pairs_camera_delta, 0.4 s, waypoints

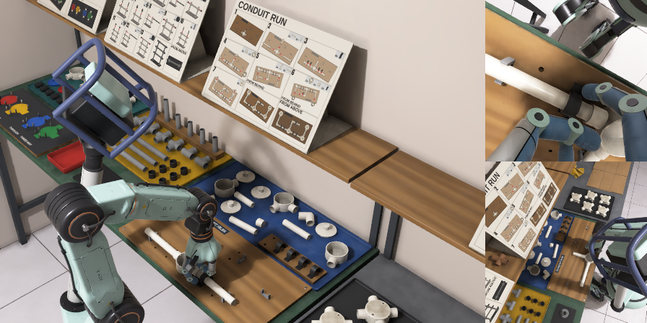R -101 319 1709, 4 83 55, -66 -40 64, 42, tips 0 27 108, 26 15 147, -26 15 147. Base. Camera 1294, 0 -81 -58

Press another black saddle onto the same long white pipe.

position x=+30 y=-36 z=-1 rotation rx=+0.5 ry=-0.7 rz=+0.2 grip=+1 thumb thumb_x=+0 thumb_y=+0 thumb_z=+0 index index_x=+0 index_y=+0 index_z=+0 middle middle_x=+0 middle_y=+0 middle_z=+0 | base forward=+0 left=+0 turn_left=+0.0
